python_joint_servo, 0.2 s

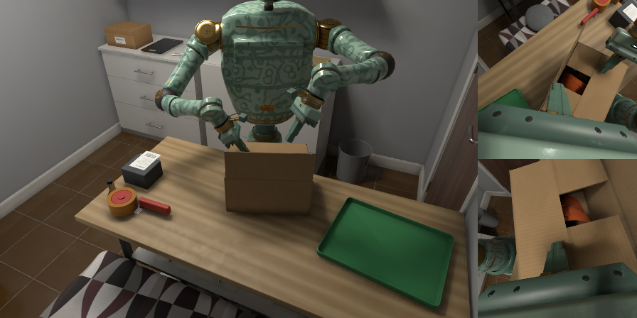R joints 42 36 -47 108 100 -93 -8, 425 -89 180, 3 56 -83, 100 -6 0, 0. L joints 88 29 -79 86 113 -81 1, 553 52 322, 19 -46 -87, -97 -24 -9, 0. Torso joints 408. Base. Camera 1467 -72 919, -80 -3 -60, -2 100 -2
right.servo_j([0.727, 0.634, -0.821, 1.890, 1.750, -1.618, -0.132])
right.gripper.move(0.000)
left.servo_j([1.542, 0.508, -1.377, 1.508, 1.980, -1.419, 0.022])
left.gripper.move(0.000)
torso.move(0.408)
base.move(0.000, 0.000, 0.000)

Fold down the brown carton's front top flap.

right.servo_j([0.721, 0.632, -0.823, 1.884, 1.740, -1.616, -0.137])
left.servo_j([1.454, 0.433, -1.292, 1.294, 2.039, -1.436, -0.416])
